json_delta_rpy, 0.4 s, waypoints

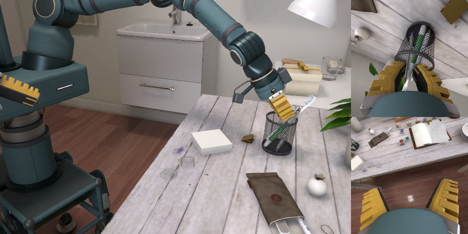R 497 -206 216, 66 21 -72, 26 -96 -4, 87. L 795 348 113, 53 23 -82, -59 79 -16, 17. Camera 1023 -401 455, -56 70 -44, 78 62 1

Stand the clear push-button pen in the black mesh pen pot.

{"right": {"position": {"x": 0.3, "y": -0.2, "z": -0.4}, "rotation": {"roll": -0.2, "pitch": -0.1, "yaw": -0.1}}, "left": {"position": {"x": -12.0, "y": -5.8, "z": 27.1}, "rotation": {"roll": -0.3, "pitch": 0.2, "yaw": 0.0}, "grip": 0.41}}
